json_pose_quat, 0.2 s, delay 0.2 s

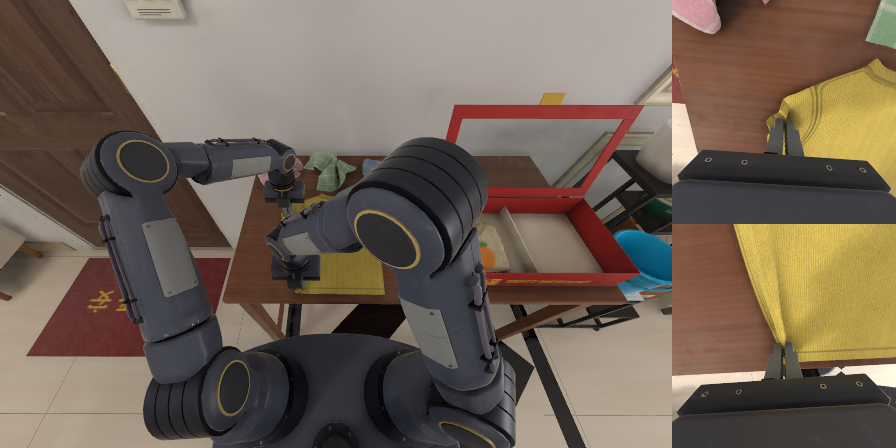R 305 95 15, 0 2 -100, 0 -100 -2, 3. L 541 151 18, 0 3 -100, 0 -100 -3, 3. Base. Head 0 54. Camera 46 1 648, 58 0 -81, 0 -100 0
{"right": {"position": [0.305, 0.095, 0.015], "rotation": [0.012, -1.000, -0.001, -0.002], "gripper": 0.003}, "left": {"position": [0.541, 0.151, 0.018], "rotation": [0.014, -1.000, 0.001, 0.000], "gripper": 0.003}, "base": [0.000, 0.000, 0.000], "head": [0.001, 0.948]}

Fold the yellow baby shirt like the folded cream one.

{"right": {"position": [0.305, 0.091, 0.023], "rotation": [0.053, -0.999, 0.003, -0.001], "gripper": 0.000}, "left": {"position": [0.541, 0.137, 0.037], "rotation": [0.056, -0.998, 0.001, 0.001], "gripper": 0.002}, "head": [0.003, 0.948]}
